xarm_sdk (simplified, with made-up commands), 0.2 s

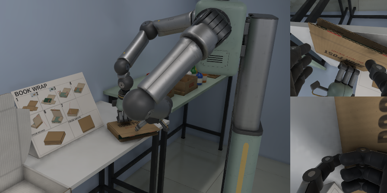R 490 -135 29, 15 -19 -97, -60 77 -24, 0, tips 0 0 145, 23 11 109, 0 11 108, -23 11 108. L 329 -36 81, 42 -59 -69, 60 75 -28, 95, tips 0 57 145, 23 -56 147, 0 -56 147, -23 -55 147. Base. Camera 43 1305 704, 21 -92 -34, -97 -23 4
right.set_servo_cartesian([490.3, -135.2, 29.4, -166.0, -0.2, -142.1])
right.set_gripper_position(0)
right.move_thumb(0.0, 0.1, 144.5)
right.move_index(23.0, 11.0, 108.8)
right.move_middle(0.0, 10.9, 108.0)
right.move_ring(-23.0, 10.7, 108.2)
left.set_servo_cartesian([329.3, -35.7, 80.8, -157.6, 42.0, 156.6])
left.set_gripper_position(642)
left.move_thumb(0.0, 57.3, 144.8)
left.move_index(23.0, -55.7, 146.8)
left.move_middle(0.0, -55.7, 146.6)
left.move_ring(-23.0, -55.4, 146.9)
base.move(0.0, 0.0, 0.0)

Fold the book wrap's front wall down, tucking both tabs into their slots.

right.set_servo_cartesian([491.4, -136.0, 25.6, -165.3, -0.1, -142.4])
right.move_thumb(0.0, 0.0, 144.5)
right.move_index(23.0, 12.0, 109.8)
right.move_middle(0.0, 11.9, 110.0)
right.move_ring(-23.0, 11.7, 109.6)
left.set_servo_cartesian([330.1, -35.8, 80.0, -157.6, 41.9, 156.6])
left.set_gripper_position(646)
left.move_thumb(0.0, 57.5, 144.7)
left.move_index(23.0, -55.5, 146.5)
left.move_middle(0.0, -56.1, 146.6)
left.move_ring(-23.0, -55.8, 146.9)
base.move(-0.1, 0.1, 0.0)
